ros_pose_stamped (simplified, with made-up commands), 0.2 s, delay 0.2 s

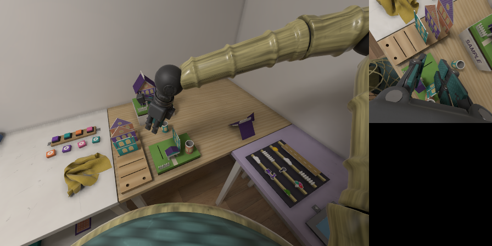R 522 162 211, 11 37 -92, 96 -30 0, 30. Base. Head 5 45. Camera 131 6 620, 71 6 -70, 8 -100 0
pose: {position: {x: 0.5216, y: 0.1620, z: 0.2110}, orientation: {x: -0.789, y: -0.582, z: -0.158, w: 0.115}}
gripper: {position: 0.0300}
base: {forward: 0.0000, left: 0.0000, turn_left: 0.000}
head: {pan: 0.081, tilt: 0.781}

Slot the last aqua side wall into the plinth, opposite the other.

pose: {position: {x: 0.5217, y: 0.2010, z: 0.2109}, orientation: {x: -0.697, y: -0.690, z: -0.141, w: 0.139}}
